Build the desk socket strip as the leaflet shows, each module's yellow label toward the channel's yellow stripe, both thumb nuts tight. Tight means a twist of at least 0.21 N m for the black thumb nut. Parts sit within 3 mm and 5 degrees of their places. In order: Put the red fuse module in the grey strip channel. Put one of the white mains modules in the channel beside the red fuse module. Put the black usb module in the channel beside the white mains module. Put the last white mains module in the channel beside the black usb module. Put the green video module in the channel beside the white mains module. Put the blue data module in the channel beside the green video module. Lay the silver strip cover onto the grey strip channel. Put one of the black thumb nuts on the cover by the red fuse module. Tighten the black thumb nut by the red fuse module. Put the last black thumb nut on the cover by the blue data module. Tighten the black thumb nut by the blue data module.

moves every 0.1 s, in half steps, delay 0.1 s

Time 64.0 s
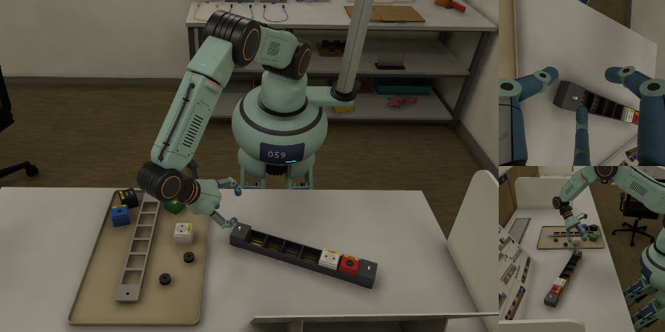C538 R485686451548570552588464469066t500459647i535520647m464521647e491588475

R389500546499430504500
R389500546499432504500
R391500546500434502500
R391500546500436502500
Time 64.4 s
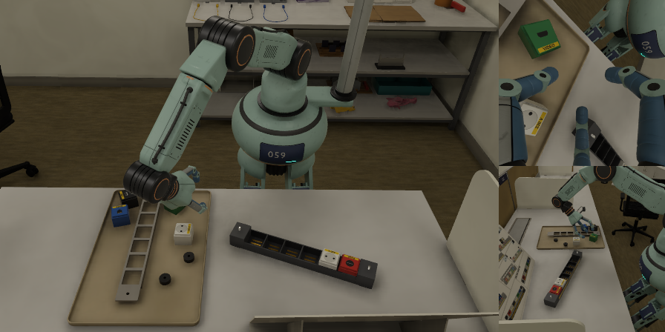C538 R463686460521572566593465509066t500459647i535520647m464521647e489588475

R389500548500438502500
R391500546500442502500
R393502545500448502500
R397506546500454502500
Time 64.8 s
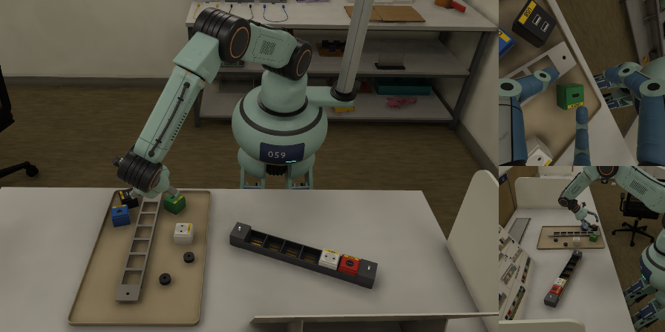C538 R436686471487573568578465552066t500459647i535520647m464521647e485584480

R411510539500462502500
R428514531500470502500
R454520519500482502500
R475522510
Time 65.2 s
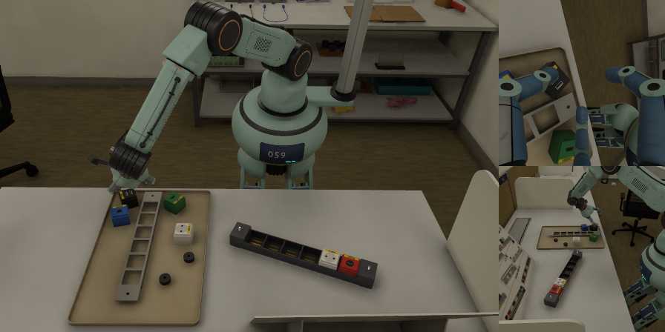C538 R418688479471573562563465569066t500459647i535520647m464521647e481583484

R488516505500496500500
hold
R500500500
hold
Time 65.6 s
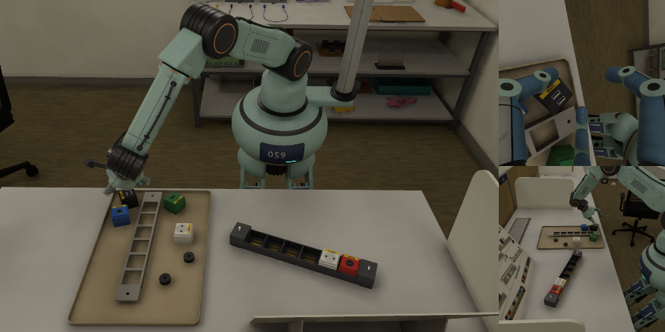C538 R416691480470573562561465571066t500459647i535520647m464521647e480585484

R500502498
R501514496
R503524495
R503530495498500500500
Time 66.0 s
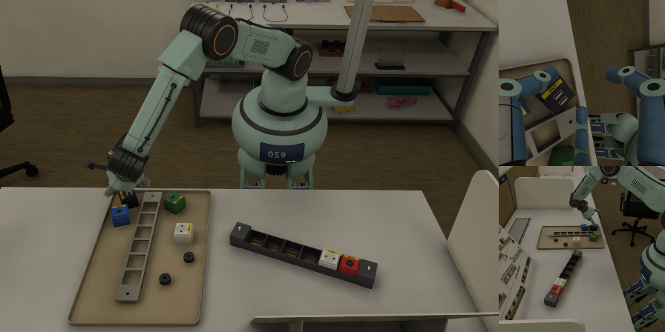C538 R416693479470573562561465571066t500459647i535520647m464521647e479587483

R501530496t500507500i495497500m505497500
R500526498t500513500i489494500m511494500
R500518500t500513500i489494500m511494500
Rt500510500i489494500m511493500
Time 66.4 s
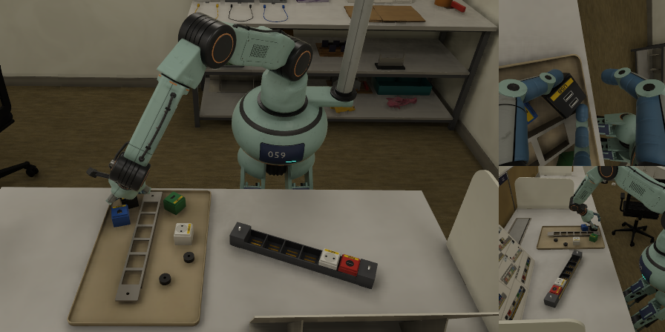C538 R416699478470573561561466571048t500469648i527516647m472518647e478590482

Rt500499499i489494500m499499499
Rt500504498i494497499m502495498
Rt500509497i497498497m508492496
R500502500t500513496i494496495m513489495
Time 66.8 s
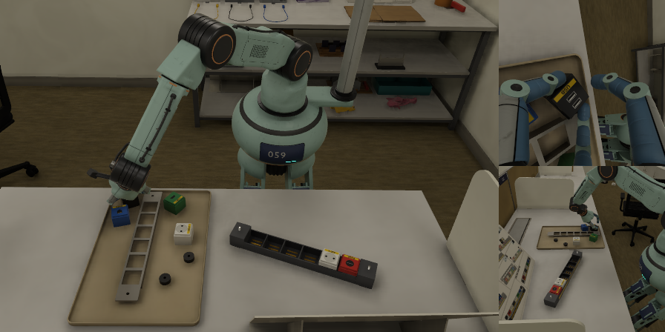C538 R416699478470573561561466571041t500469647i518511646m472519647e478590482

Rt500515496i492495495m516487494
Rm516486494
Rm514485494
Rm513483494
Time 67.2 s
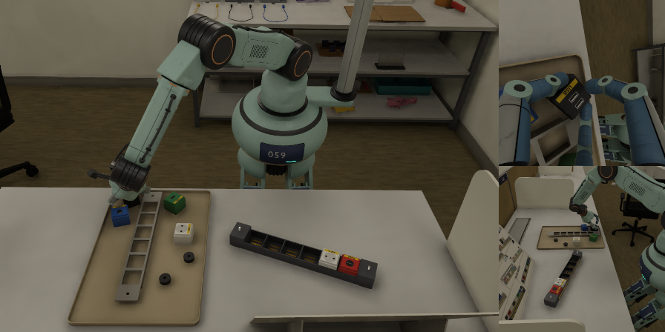C538 R416699478470573561561466571032t500472647i510506641m476522647e478590482

hold
hold
R502478499t500513495m512482494
R507456496500502500500
R530436487500514502500
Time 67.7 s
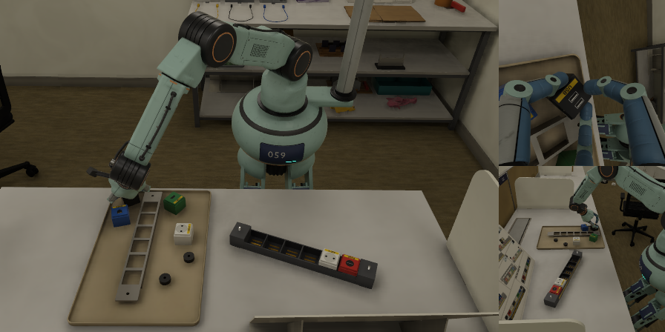C538 R417696478470573561561466571032t500472647i510506641m475522647e479589482

R554430477501528502500
R580444463501540502500m511481494
R601466454501550502500
R610486452503558503500
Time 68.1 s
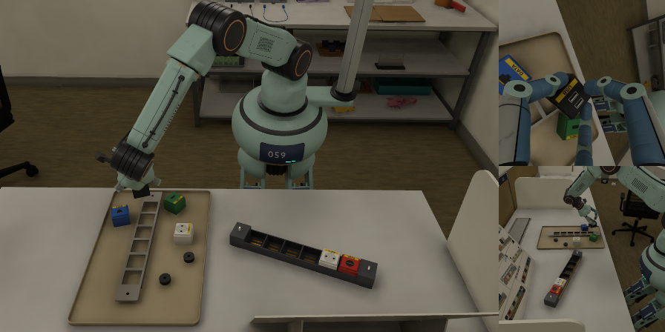C538 R433683471486573567579468552032t500472647i510506641m475521647e486583481

R612496450504562501500
R612500450504566501500
R614502451504570501500
R614502451506572501500
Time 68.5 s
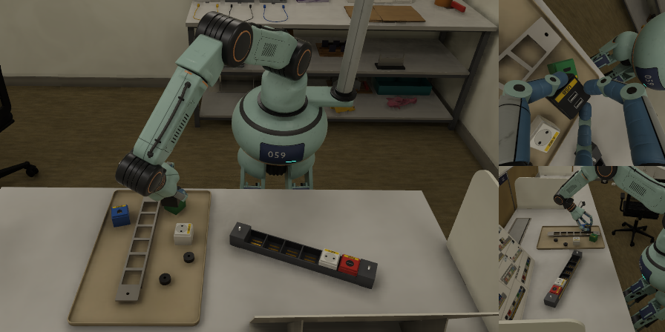C538 R455682462512571569594469515032t500472647i510506641m475520647e488587477

R611502452506574500500
R611502452504576499500
R611500454504574499500
R611500454504574499500
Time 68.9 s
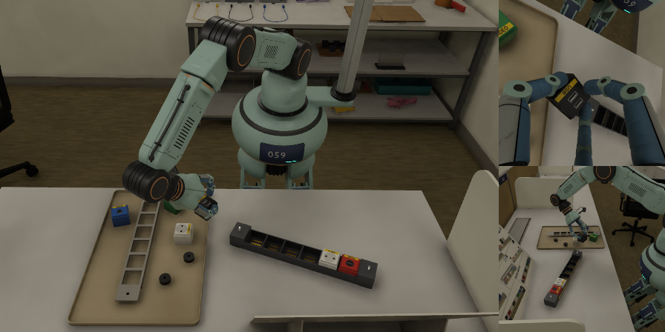C538 R481682451546569556588471463032t500472647i510506641m475520647e490589475

R611502454505574497500
R613500455505572497500
R613500455503570497500m511481494
R615500453503568495500
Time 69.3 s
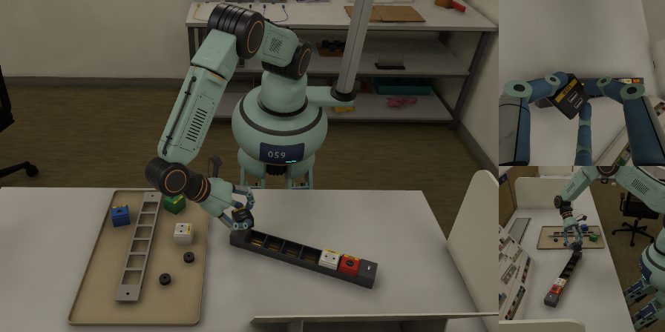C538 R505682441569567528558473423032t500472647i510506641m474520647e495582476

R615500453503566495500
R613500455503558497500
R608504458501552496500
R592510464501542496500
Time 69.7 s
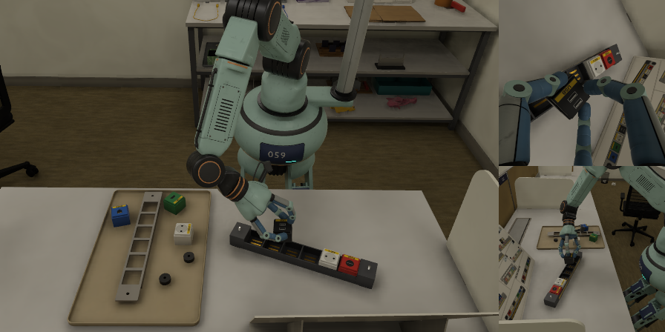C538 R533683429576565493513474404033t500471647i510506641m474520647e507571478

R572514471500530498500
R551520480500518498500
R530522489500510500500
R512516495
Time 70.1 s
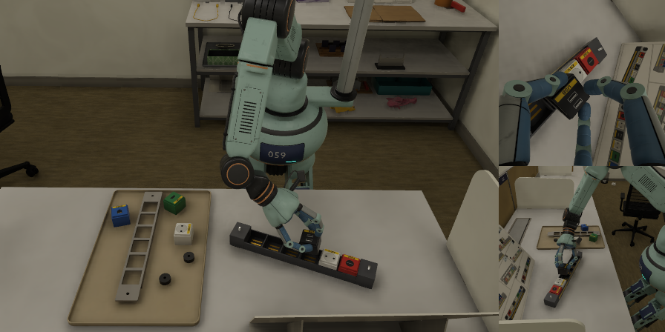C538 R545686424574564482499475403033t500471647i510506641m474520647e513572477

hold
hold
hold
R501500502502502500500
R501500504505504503500
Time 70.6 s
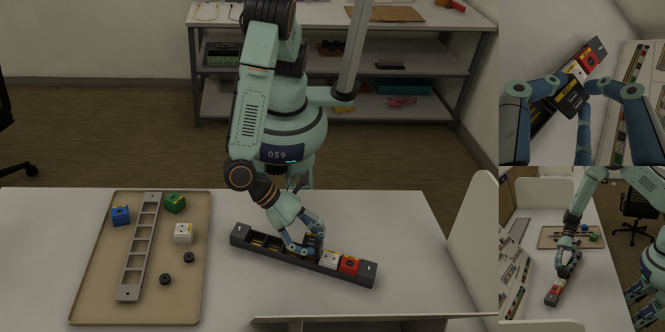C538 R545687424574564482498475403033t500471647i510506641m474520647e513572476

R501504502505504503500
R500508502
R500510500502500500500
R500512500
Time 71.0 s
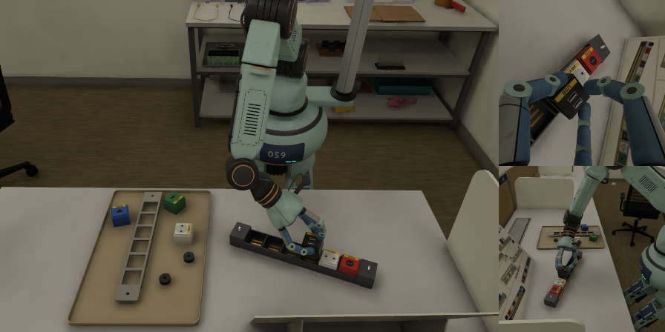C538 R545688424573566482496478403033t500471647i510506641m474520647e513572477

R500512500
R500510500
R498510500
R498512500
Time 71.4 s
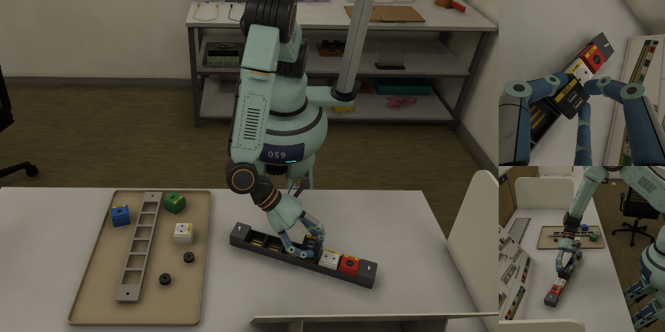C538 R545691424573566482496478402033t500471647i510506641m474520647e513574475

R498510501
R496506501
R494502500
R496500499498500501500
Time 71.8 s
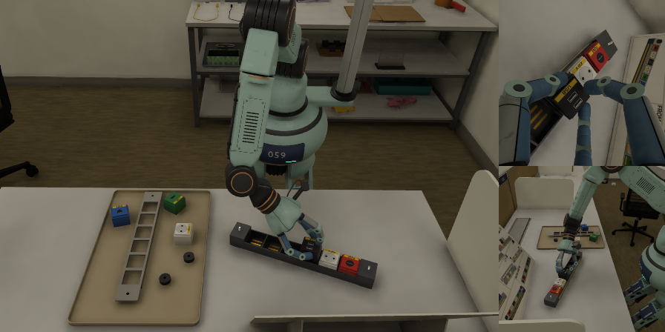C538 R544693424573566482496478402033t500471647i510506641m474520647e513575474

R499500498497500505500
R504502501493500511500
R507506504488500515500
R507508506488500515500
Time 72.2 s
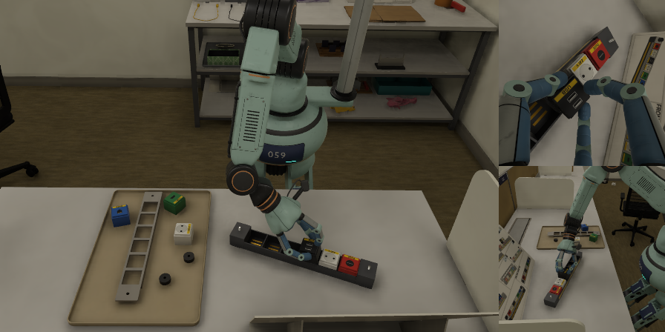C538 R544693424570569480497475403033t500471647i510506641m473519647e513573475

R507508506490500514500
R503508503494500509500
R502508500
R500510500
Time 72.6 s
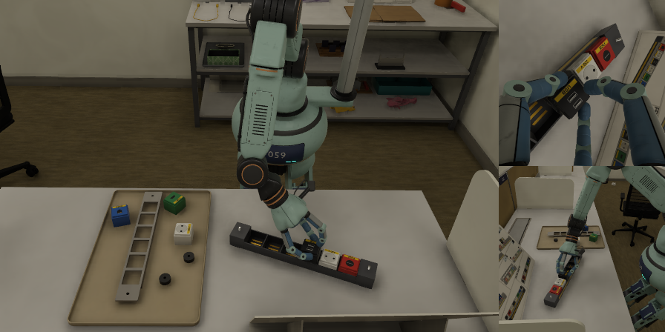C538 R545695425563573475500467405033t500471647i510506641m473519647e516571476

R500512500
R502512500
R502510500
R502510500
